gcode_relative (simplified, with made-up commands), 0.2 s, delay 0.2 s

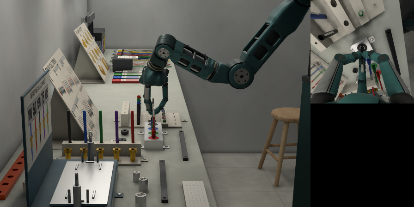R 321 424 86, -1 2 -100, -100 -8 1, 1, tips 0 -9 151, 8 4 152, -8 4 152. Base. Camera -1227 1226 564, 86 -45 -25, -46 -89 1

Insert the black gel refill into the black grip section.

G91 G1 X0.0 Y0.0 Z0.0 A0.0 B0.0 C0.0 S0.0
